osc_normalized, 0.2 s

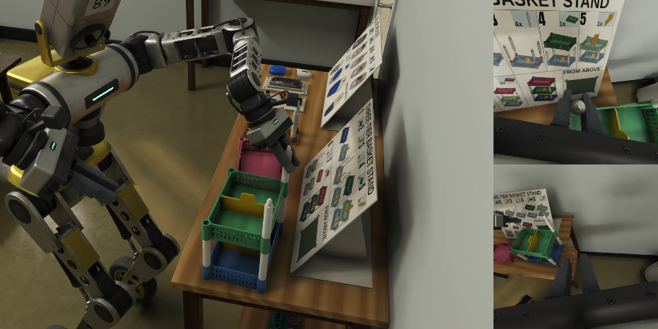R 457 -367 405, 63 43 -64, 56 -83 0, 15. L 594 69 229, 65 -2 -76, -4 -100 0, 16. Base. Camera 909 -804 920, -35 72 -60, 88 47 4

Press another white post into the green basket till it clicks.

[0.000, 0.000, 0.000, 0.000, 0.000, 0.000, 0.73, -0.002, 0.002, 0.000, 0.002, 0.003, -0.001, 1.00, 0.000, 0.000, 0.000]
